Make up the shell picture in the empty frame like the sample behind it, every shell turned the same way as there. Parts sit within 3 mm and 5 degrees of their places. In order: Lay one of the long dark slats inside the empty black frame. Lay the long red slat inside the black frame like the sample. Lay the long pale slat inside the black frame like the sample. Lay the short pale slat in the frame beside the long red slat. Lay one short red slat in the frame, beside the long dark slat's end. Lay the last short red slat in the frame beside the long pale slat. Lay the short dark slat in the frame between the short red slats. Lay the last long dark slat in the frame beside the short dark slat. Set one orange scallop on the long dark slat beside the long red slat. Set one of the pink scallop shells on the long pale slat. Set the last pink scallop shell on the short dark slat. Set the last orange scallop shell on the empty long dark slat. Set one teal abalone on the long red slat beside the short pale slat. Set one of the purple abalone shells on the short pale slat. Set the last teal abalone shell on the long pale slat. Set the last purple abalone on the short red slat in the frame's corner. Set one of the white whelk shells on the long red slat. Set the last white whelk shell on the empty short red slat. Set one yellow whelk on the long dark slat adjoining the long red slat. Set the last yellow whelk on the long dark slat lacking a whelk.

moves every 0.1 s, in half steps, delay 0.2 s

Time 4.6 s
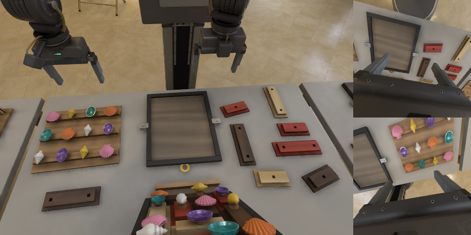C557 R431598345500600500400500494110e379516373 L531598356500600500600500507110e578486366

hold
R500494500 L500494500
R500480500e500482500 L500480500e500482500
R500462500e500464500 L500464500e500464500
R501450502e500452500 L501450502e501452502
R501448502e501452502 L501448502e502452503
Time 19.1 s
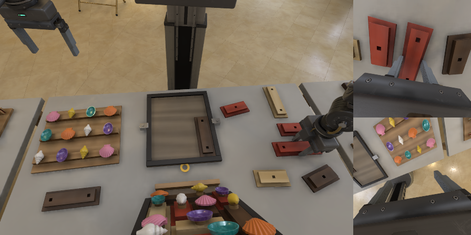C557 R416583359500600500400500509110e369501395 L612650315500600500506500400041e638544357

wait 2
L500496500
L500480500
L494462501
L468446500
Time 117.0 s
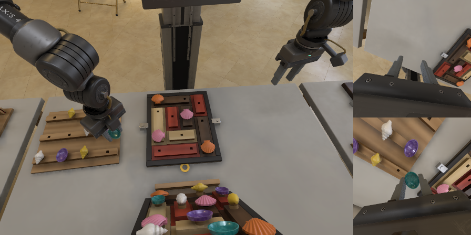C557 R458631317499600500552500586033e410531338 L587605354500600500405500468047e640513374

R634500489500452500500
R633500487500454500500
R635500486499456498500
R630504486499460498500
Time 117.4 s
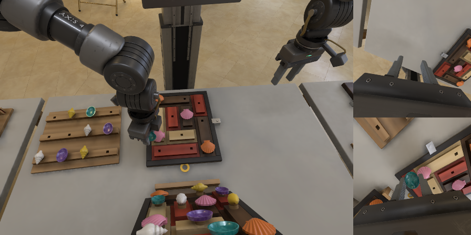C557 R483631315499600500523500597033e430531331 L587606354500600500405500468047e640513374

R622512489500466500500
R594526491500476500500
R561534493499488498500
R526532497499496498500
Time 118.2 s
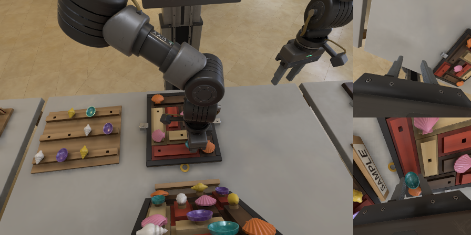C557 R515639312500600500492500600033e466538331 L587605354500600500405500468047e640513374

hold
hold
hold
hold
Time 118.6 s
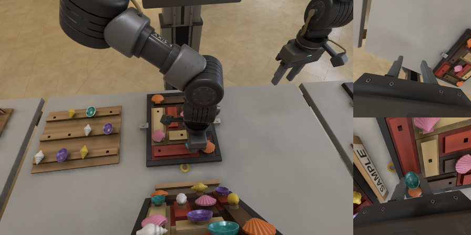C557 R515640312500600500492500600033e466539331 L588606354500600500405500468047e640513374

hold
R500504500
R500506500
R498510501
R498510501
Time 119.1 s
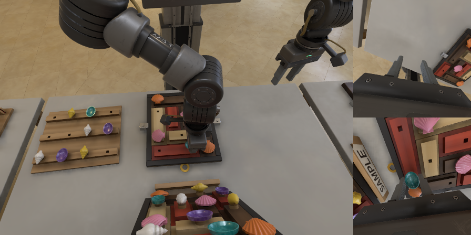C557 R515640312500600500492500600033e466539331 L587606354500600500405500468047e640513374

R500512500
R500510500
R500506500
hold
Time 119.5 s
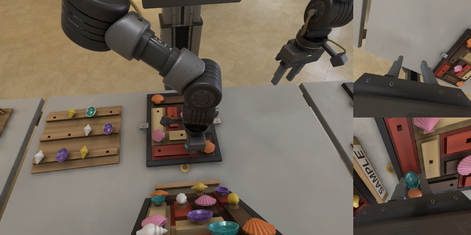C557 R515642312500600500492500600033e466541331 L587605354500600500405500468047e640513374

hold
hold
R500504500
R500508500
R500508500
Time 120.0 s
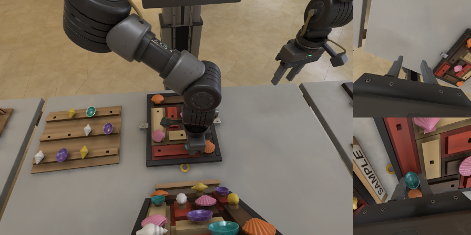C557 R515643312500600500492500600033e466541331 L587605354500600500405500468047e640513374

R500504500500500500510
R498502501500500500506
hold
hold
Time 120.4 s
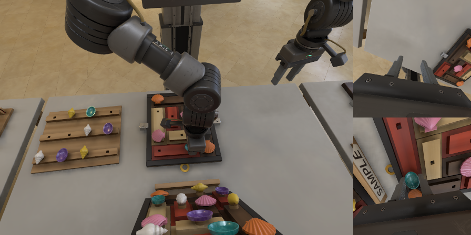C557 R515644312500600500492500600033e467542331 L587605354500600500405500468047e640513374

R500496500
R500482500
R496464500500502500500
R469452499500512500500e462458494
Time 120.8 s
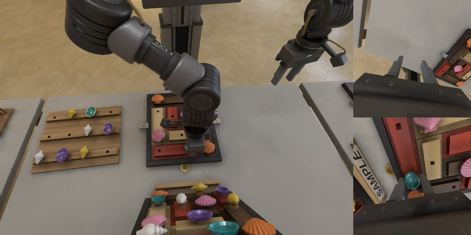C557 R515644312500600500492500600039e466541331 L587606354500600500405500468047e640513374

R438452496500522500503
R403468495500534500500
R380484494500544500500
R370496493500552500500
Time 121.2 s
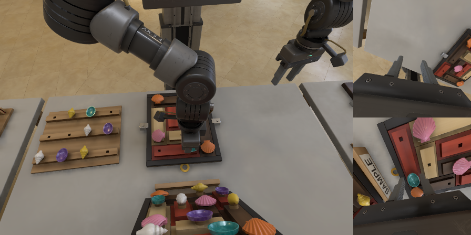C557 R507634311500600500503500600042e453534329 L588606354500600500405500468047e640513374

R369500491500556500500
R373502494500556500500
R371500495500558500500
R371500495500560500500
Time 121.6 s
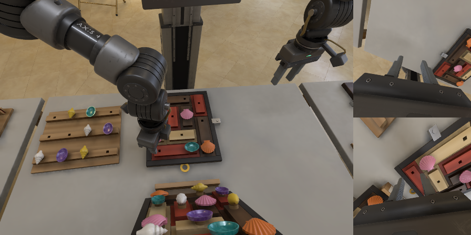C557 R483634310500600499536501593042e434534330 L587605354500600500405500468047e640513374

R370500493502560499500e403496539 Le500498500
R370500493503560501500
R372498492501558502500
R370500493498556501500
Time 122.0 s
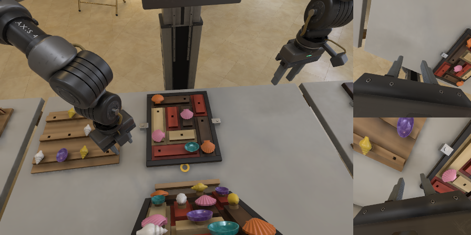C557 R452634308501600500575500566042e407534340 L587605354500600500405500468047e640513374

R373500494498552501500
R373502494500548500500
R380502494500542500500
R401506496500530500500
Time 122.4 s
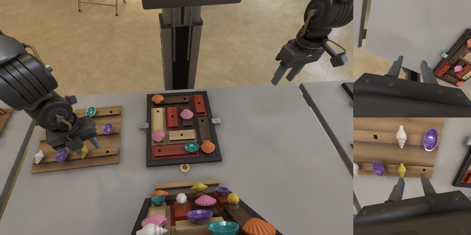C557 R425634306500600500595500532042e391535350 L587605354500600500405500468047e640513374

R431510495500518500500
R464512497
R489512497499502503500
R500512500
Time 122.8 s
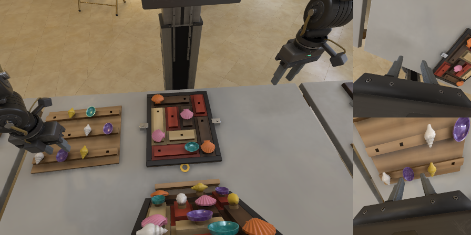C557 R408635306501600500599499513042e386536354 L587605354500600500405500468047e640513374

R501510502
R501506502500500500500
hold
hold
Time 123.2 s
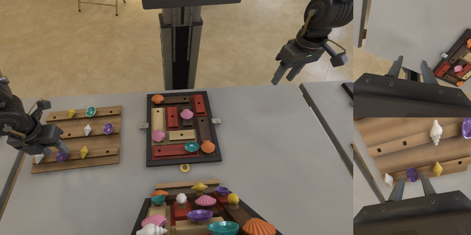C557 R406638305500600500599500512042e386538354 L587606354500600500405500468047e640513374

hold
hold
R502516499e508500493
R502534499e511512491
R500538500
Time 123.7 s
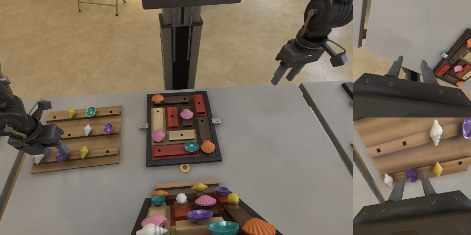C557 R406639305500600500599500512042e386538354 L587605354500600500405500468047e640513374

R498530501
R499516498
R500508500500500500487
R501502502
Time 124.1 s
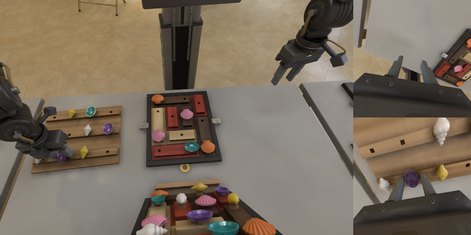C557 R406645305500600500599500512042e388541353 L587606354500600500405500468047e640513374

hold
hold
R500498500
R500492500
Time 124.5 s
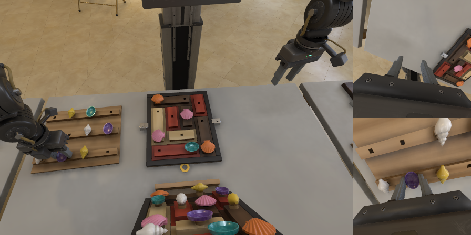C557 R406645305500600500599500512033e388541353 L587606354500600500405500468047e640512374

R500482500
R503460501500498500500
R513442502500492500500
R550438511500476500500
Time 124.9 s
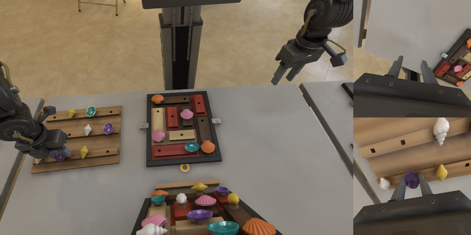C557 R406643305500600500599500512033e388540353 L587606354500600500405500468047e640512374

R591450520500460500500
R621470524500450500500
R630488523502446499500e552484457
R636496525502440499500
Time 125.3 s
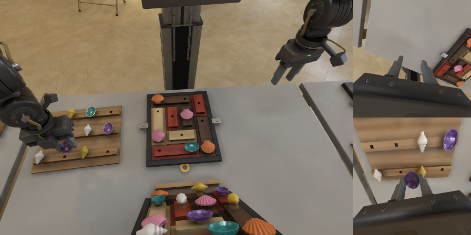C557 R423631309500600499593500537033e389533351 L587605354500600500405500468047e640512374

R632500527502438499500
R635500527500436500500
R632500527500436500500
R635500527500434500500
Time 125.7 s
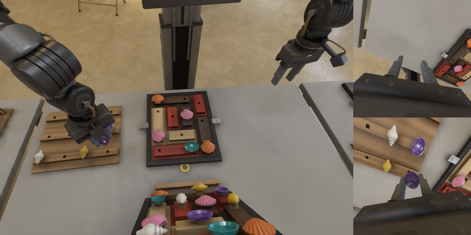C557 R451631314500600500568500573033e405532341 L587606354500600500405500468047e640512374

R635500527500436500500e609494457
R637500526500438500500
R634500526502440499500
R629506526502448499500
